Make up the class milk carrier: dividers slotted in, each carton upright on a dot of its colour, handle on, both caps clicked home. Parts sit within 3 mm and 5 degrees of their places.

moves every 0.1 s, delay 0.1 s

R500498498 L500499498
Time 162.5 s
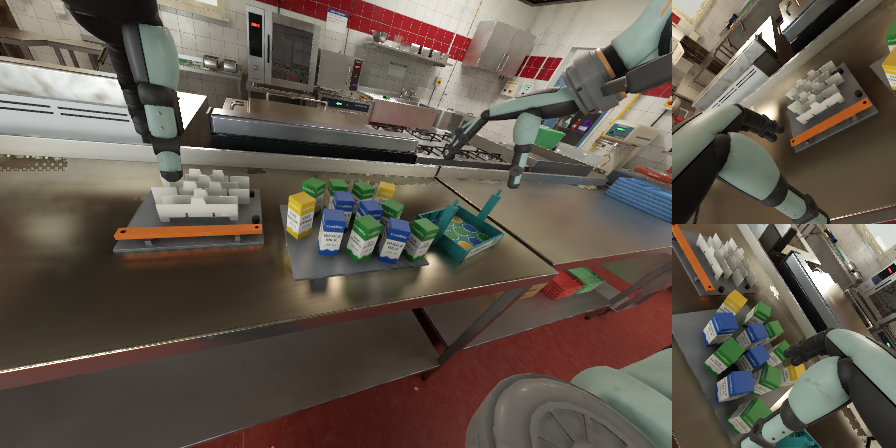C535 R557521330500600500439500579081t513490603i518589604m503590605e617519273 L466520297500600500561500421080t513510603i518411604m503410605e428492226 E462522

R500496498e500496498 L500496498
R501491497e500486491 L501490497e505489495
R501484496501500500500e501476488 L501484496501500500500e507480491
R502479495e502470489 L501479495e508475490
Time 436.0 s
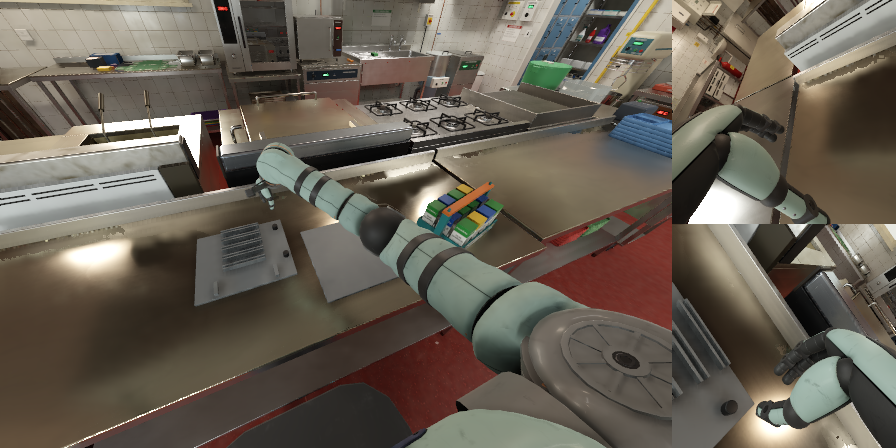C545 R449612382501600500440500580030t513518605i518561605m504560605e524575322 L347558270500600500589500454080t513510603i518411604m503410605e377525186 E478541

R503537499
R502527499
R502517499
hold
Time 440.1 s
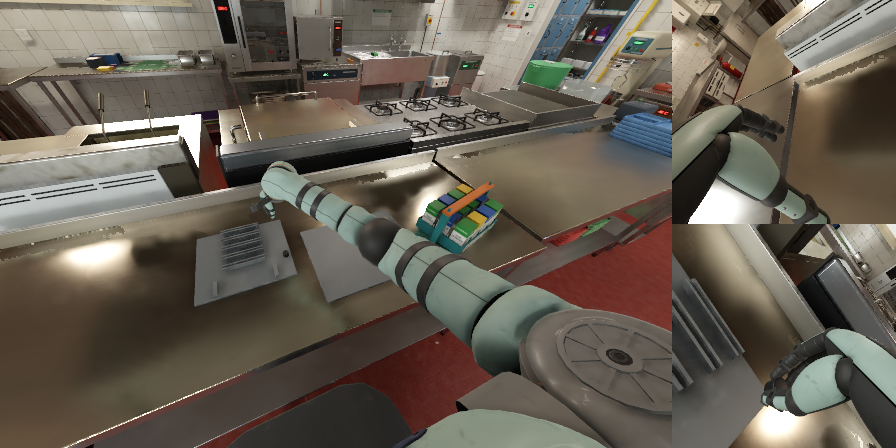C545 R450619382500600500440500580009t514529605i519551604m503551603e524579319 L347557270500600500589500454080t513510603i518411604m503410605e377525185 E478541

R510448498
R518453498
R533467498499500500500e527498510
R546481497
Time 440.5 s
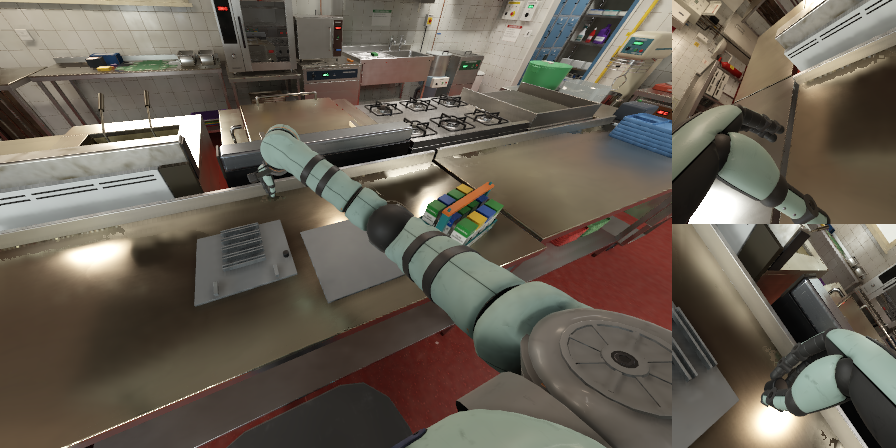C545 R455598382500600500440499580009t514529605i519551604m503551603e528574323 L347557270500600500589500454080t513510603i518411604m503410605e377525186 E478541

R553491496498501499500
R555497496
R554500496
R553500496498501499500
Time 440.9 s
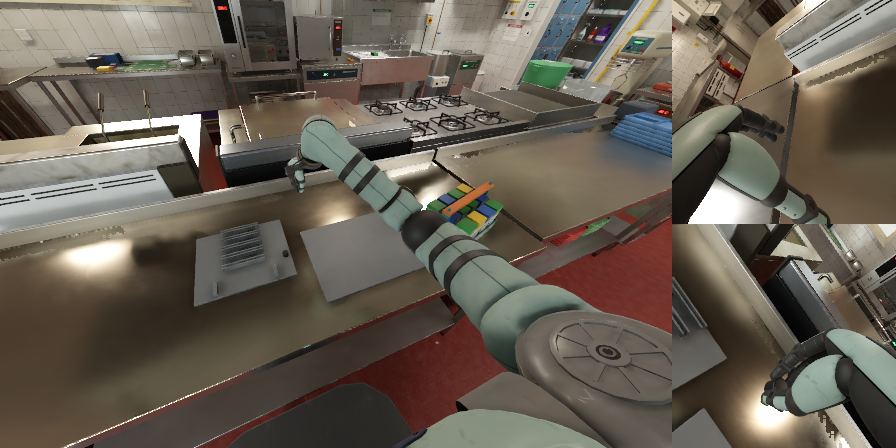C545 R478594380500600499441501581009t514529605i519551604m503551603e546579326 L347557270500600500589500454080t513510603i518411604m503410605e377525185 E478541

R553500496
R554500496498501499500
R555500496
R555500496499501499500
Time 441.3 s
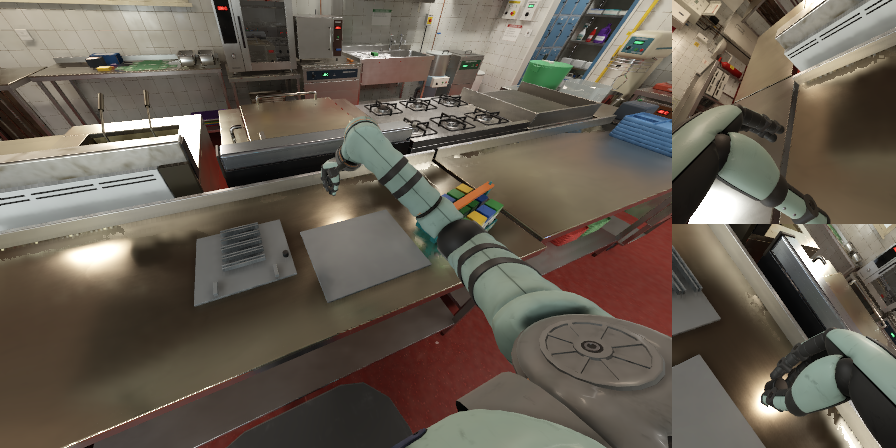C545 R501594379501600498442503581009t514529605i519551604m503551603e565583323 L347557270500600500589500454080t513510603i518411604m503410605e377525185 E478541

R554501496499501499500
R553500496498501499500
R553499496e534499483
R553500496498501499500e531500482
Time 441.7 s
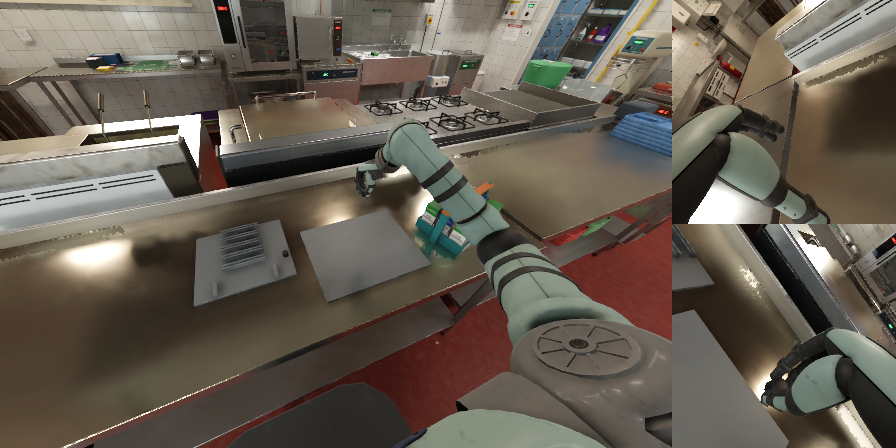C545 R524594378502600496443504582009t514529605i519551604m503551603e583583318 L346557270500600500589500454080t513510603i518411604m503410605e377525185 E478541

R553500496e530498481
R553499496499501499500e529497480
R553499496e527496480
R552499495499501499500e524496481
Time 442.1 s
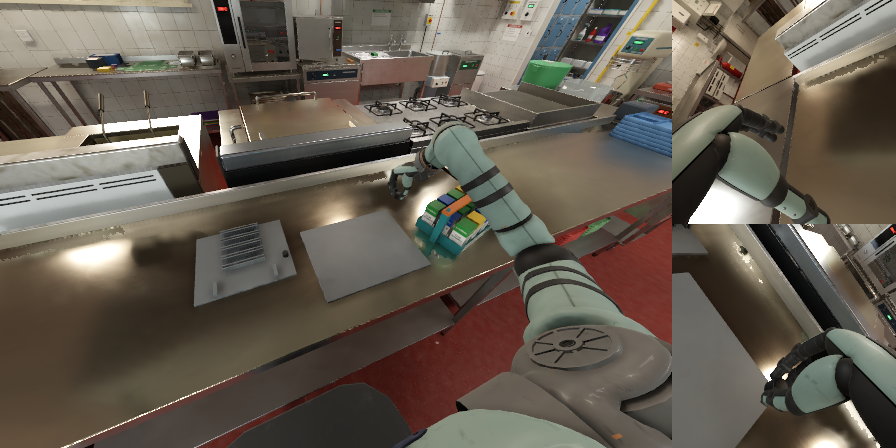C545 R548595377503600495444506583009t514529605i519551604m503551603e597582309 L346557270500600500589500454080t513510603i518411604m503410605e377525186 E478541

R550499495e520496482
R547499496499501499500e516496484
R540499497e512496488
R531499497499501499500e509497492
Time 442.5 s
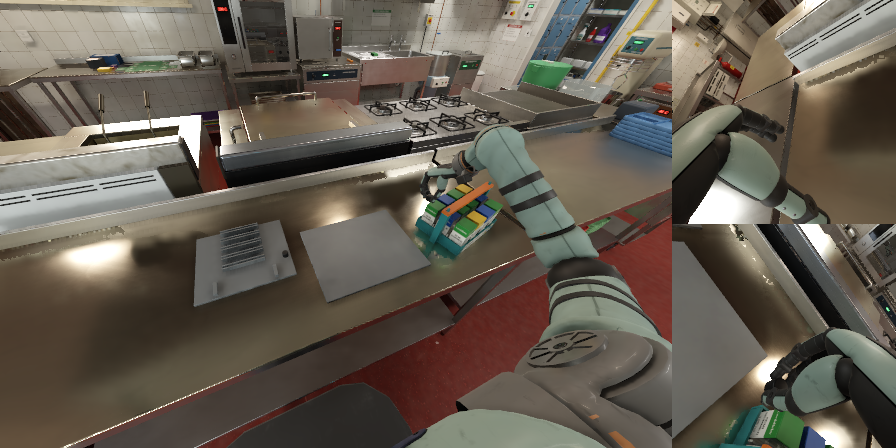C545 R569595375503600494445507583009t514529605i519551604m503551603e607581300 L346557270500600500589500454080t513510603i518411604m503410605e376525186 E478541

R527500497
R525502498
R520504498
R514506498
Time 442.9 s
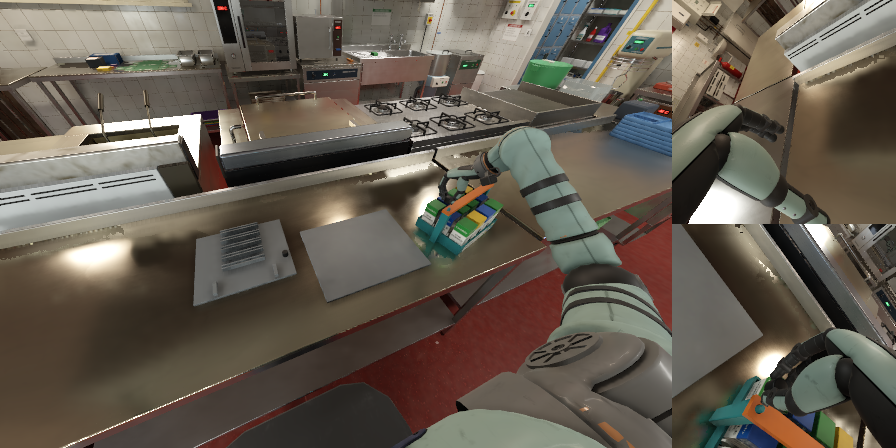C545 R581596375504600493446508584009t514529605i519551604m503551603e611580296 L346557270500600500589500454080t513510603i518411604m503410605e376525186 E478541

R508505498
hold
R500498499499500499500
hold
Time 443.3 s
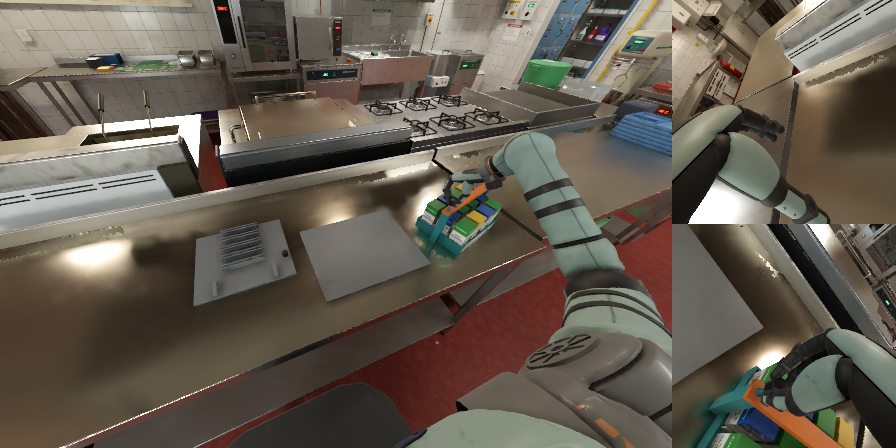C545 R584598375504600493446508584009t514529605i519551604m503551603e611581295 L346557270500600500589500454080t513510603i518411604m503410605e376525186 E478541

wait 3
R500499499
R499499499
hold
hold
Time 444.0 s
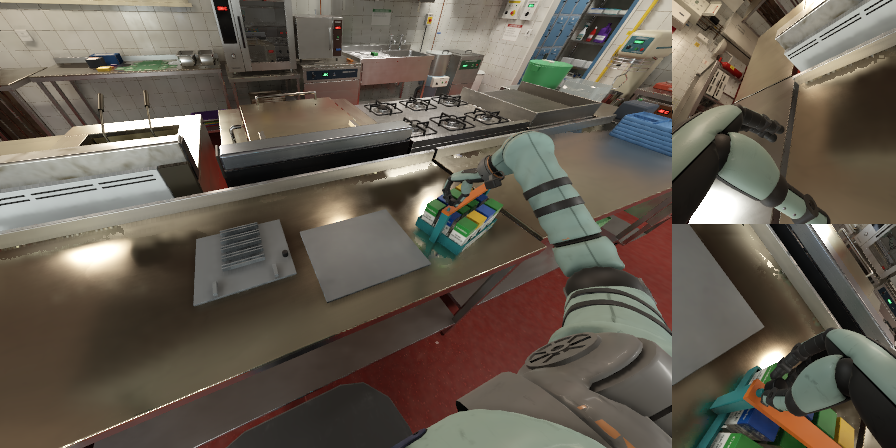C545 R584598375505600492446509584009t514529605i519551604m503551603e611580295 L346557270500600500589500454080t513510603i518411604m503410605e376525186 E478541

hold
R500503499501500500500
R499507498
R499507498
R500506499
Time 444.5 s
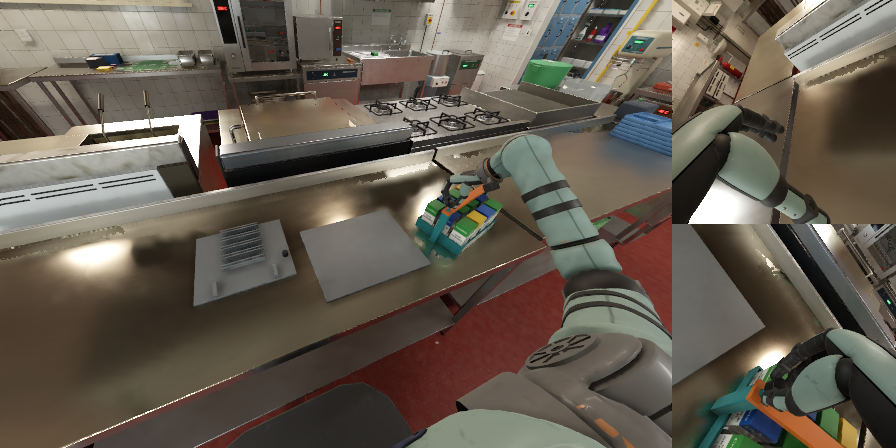C545 R583599374505600493446509584009t514529605i519551604m503551603e611582294 L346557270500600500589500454080t513510603i518411604m503410605e376525186 E478541

R500506499
R500505499
R500504499
hold
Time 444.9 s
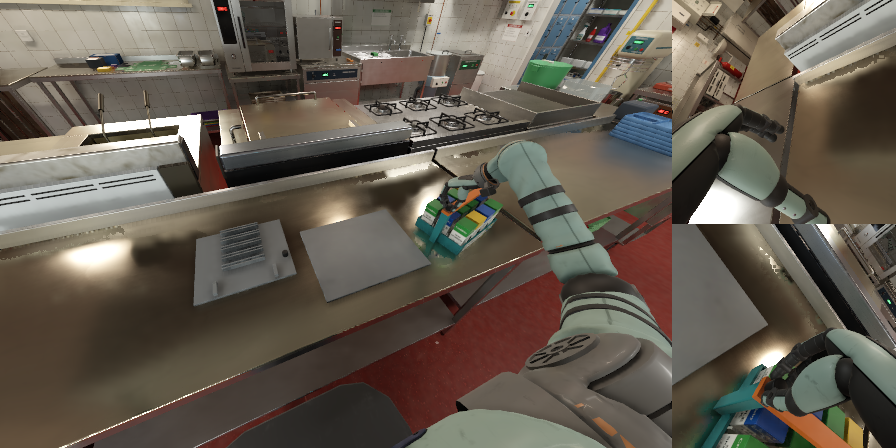C545 R583602375505600493446509584009t514529605i518551604m503550602e610584294 L346557270500600500589500454080t513510603i518411604m503410605e376525186 E478541

hold
hold
Rt500507498i500497499m500497499
Rt501500500i500499500m500499500
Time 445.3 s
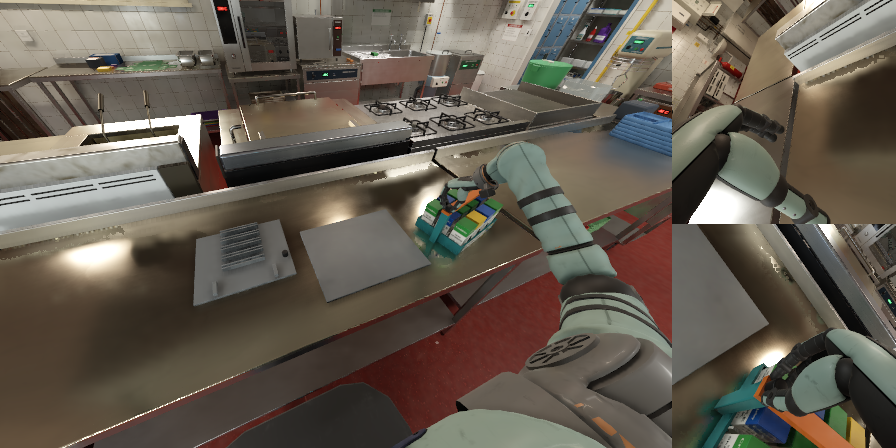C545 R583603374505600493446509584009t513529605i518551603m503551602e610584294 L346557270500600500589500454080t513510603i518411604m503410605e376525186 E478541

Rt500499500i500501500m500501500
Rt500499500i500502500m500502500
Rt500499500i500503500m500503500
Rt500498499i500503500m500503500
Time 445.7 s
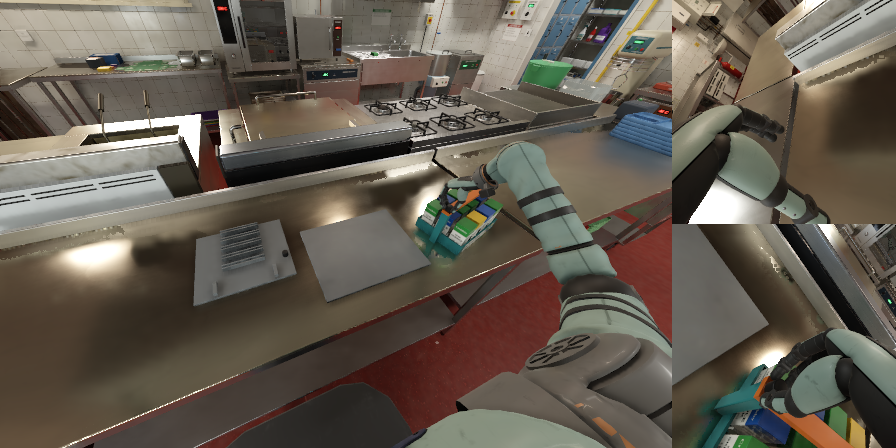C545 R583603374505600493446509584013t514526606i519552604m502552602e610584294 L346557270500600500589500454080t513510603i518411604m503410605e376525186 E478541

Rt500497499m500503500
Ri500499500m500501500
Rt500495500i500500501m500501501
Rt499497500i499500501m501501502
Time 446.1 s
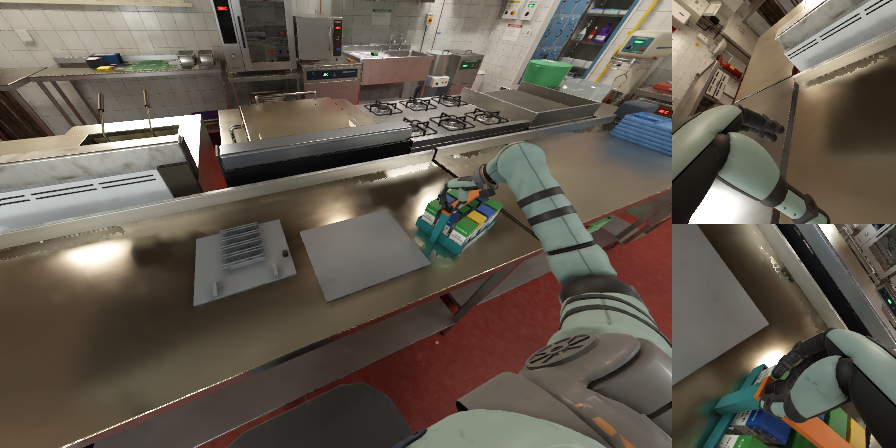C545 R583603374505600493446509584018t514524605i519554604m502555603e610584293 L346557270500600500589500454080t513510603i518411604m503410605e376525186 E478541

Ri499502501m501501502
Rt499500500
R500495499m500501501
R500489499e499497503
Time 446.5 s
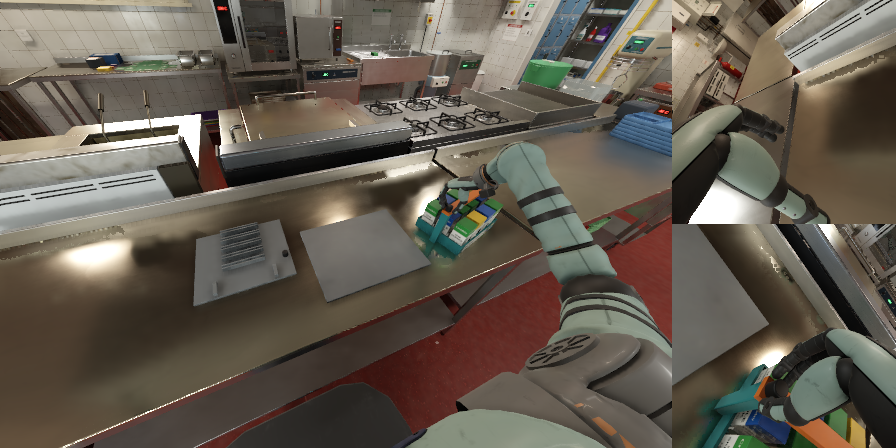C545 R583603374505600493446509584022t513521605i518556605m503556605e611584293 L346557270500600500589500454080t513510603i518411604m503410605e376525186 E478541

R502486498
R504488497
R506492495
R509496493
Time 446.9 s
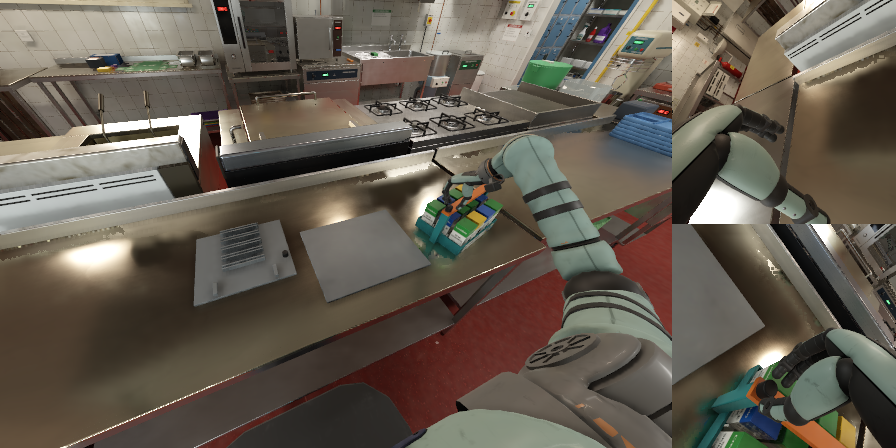C545 R584598374505600493446509584022t512522605i518556605m503557605e611582294 L346557270500600500589500454080t513510603i518411604m503410605e376525186 E478541

R508499494
R504499497
hold
hold
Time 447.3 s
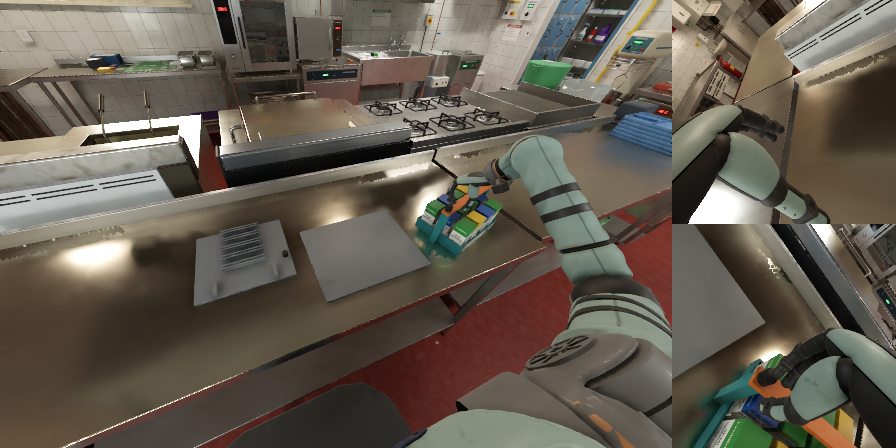C545 R587598372505600493446509584022t512522605i518556605m503557605e613582292 L346557271500600500589500454080t513510603i518411604m503410605e376525186 E478541

hold
R500499499
R500501499
R501503499
R501503499
R500504499i500501501
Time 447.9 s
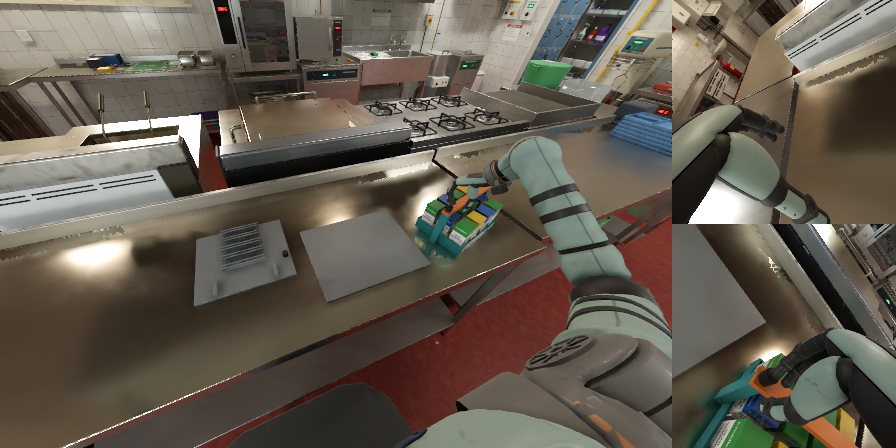C545 R587599372505600493446508584022t512522605i518556605m503557605e612582292 L346557271500600500589500454080t513510603i518411604m503410605e376525186 E478541

R500506499
R501508499i500503501
R502510499
R502512499499500500500i501505502
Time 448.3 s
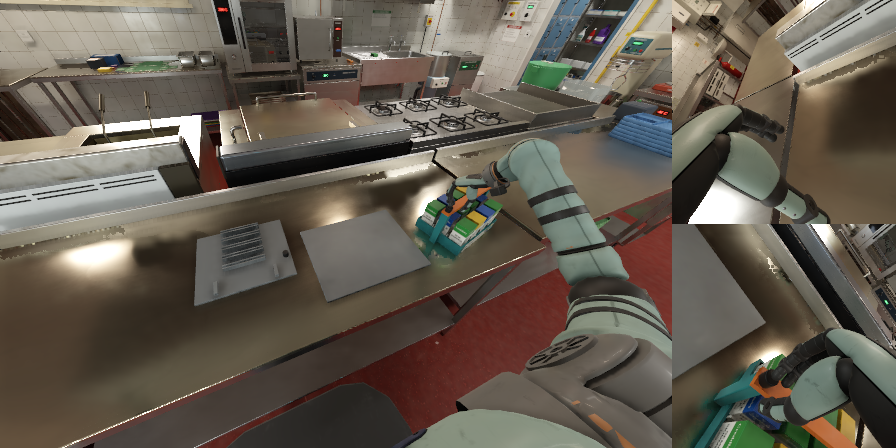C545 R587600373504600494446508584021t512522605i517554604m503557605e612583293 L346558271500600500589500454080t513510603i518411604m503410605e377525187 E478541

R502514499
R502516498i501507503
R503518498i501508503
R503501501500500500500i501509503
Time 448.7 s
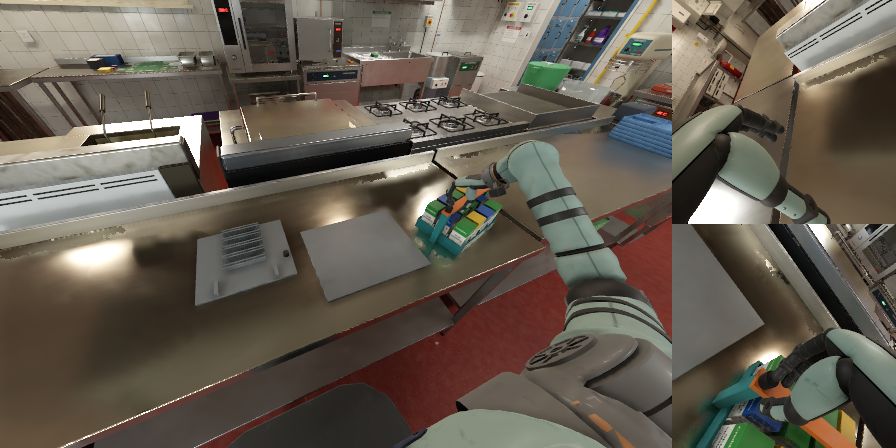C545 R587600374503600495446506584020t512522605i517552604m503557605e613584293 L346558271500600500589500454080t513510603i518411604m503410605e377525187 E478541

Ri502510503
Ri502509502
R501503500
Ri500508502
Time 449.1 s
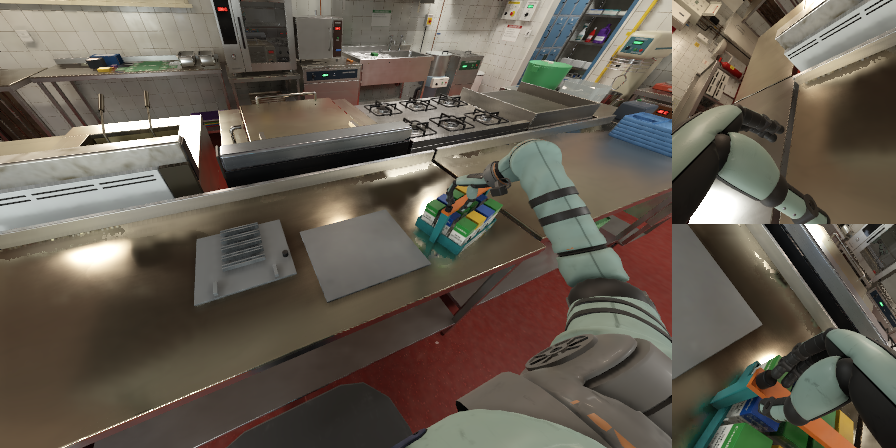C545 R587599373502600496446505584022t512521605i519556605m503557605e612583292 L346557271500600500589500454080t513510603i518411604m503410605e376525186 E478541

hold
R500502500i500508501
R500498501
R501492501
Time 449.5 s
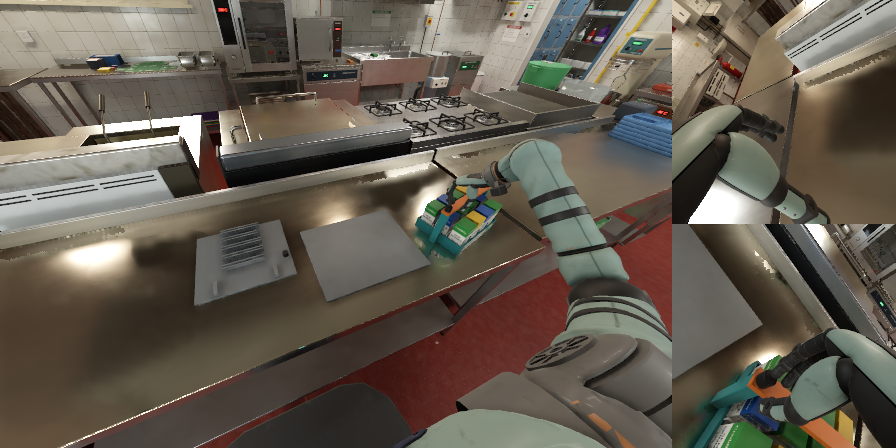C545 R587599374503600496446505584022t512522605i518556606m503557605e612583292 L346557271500600500589500454080t513510603i518411604m503410605e376525187 E478541

R501483500i500501500
R500477498i499495499
R500482497i499494499
hold
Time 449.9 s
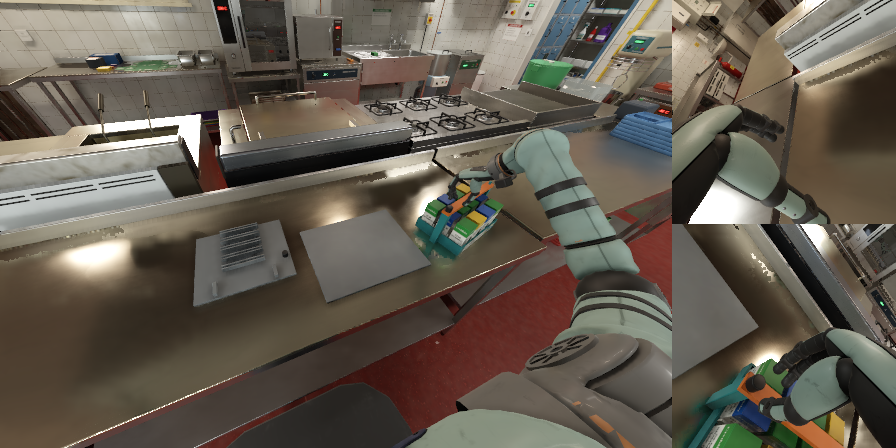C545 R587593373503600495446506584025t512522605i518561606m503557605e614579292 L346557270500600500589500454080t513510603i518411604m503410605e376525186 E478541

R500498499i500498499
hold
hold
hold
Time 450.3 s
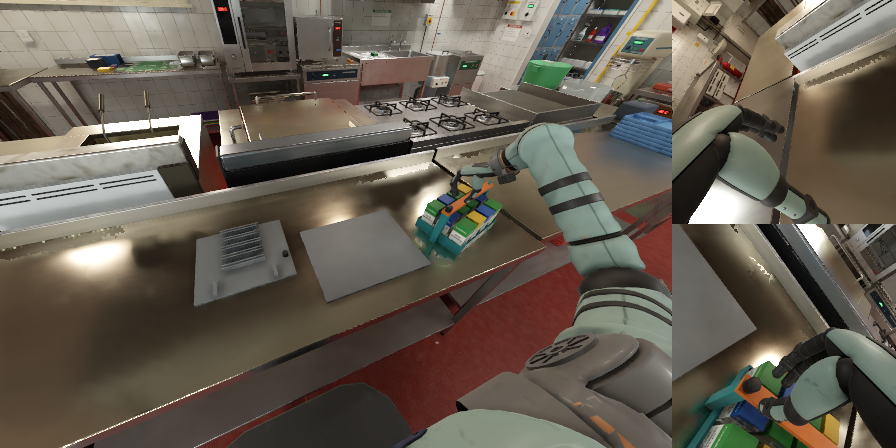C545 R587592373503600495446506584023t512521605i518557605m503557605e614578293 L346557271500600500589500454080t513510603i518411604m503410605e376525186 E478541

R496492498t500497499i500504500m500504500
R490486497
R481487496t500497500e498495506
R472491495e496499506
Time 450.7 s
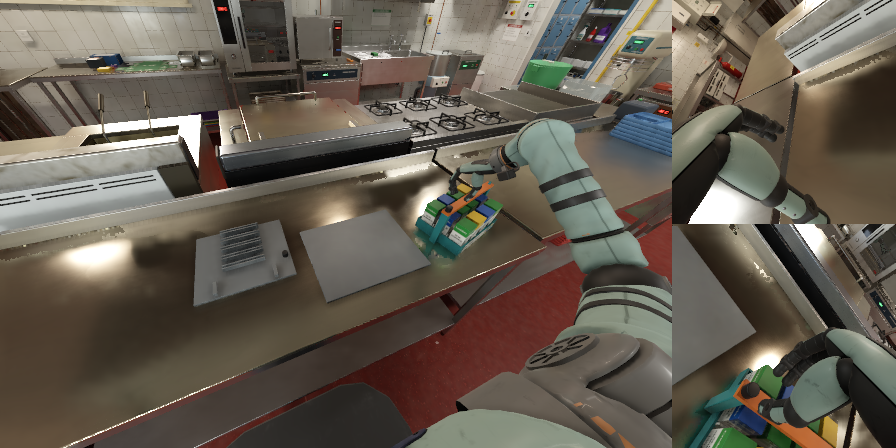C545 R585589373503600495446506584027t512520604i518560605m503559605e614576294 L346557270500600500589500454080t513510603i518411604m503410605e376525186 E478541

R468494495
R466496494501500501500
R460498493
R454499492e490501513
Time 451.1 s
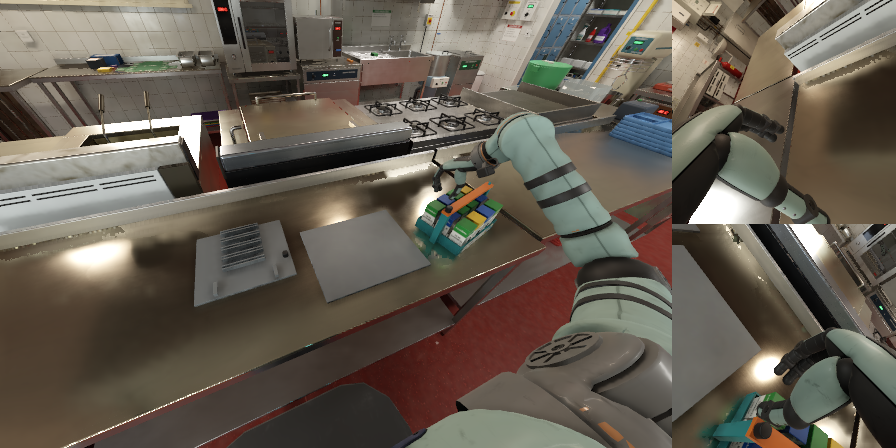C545 R571587371503600495446506584030t512518605i518561605m503561605e613575296 L346557271500600500589500454080t513510603i518411604m503410605e376525186 E478541

R451499492500501501500e487502516
R450498492501501502500e485501518
R450498492e482501520
R450499492e478501522
